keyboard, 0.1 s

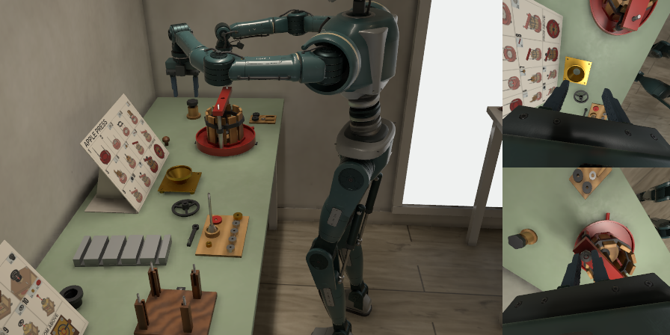R -129 736 1977, 1 100 2, 80 0 -60, 21. L -250 644 1625, 0 100 -1, 99 0 -11, 62. Base. Camera 973, -2 51 86, 100 4 0

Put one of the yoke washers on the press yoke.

R> f2 x21
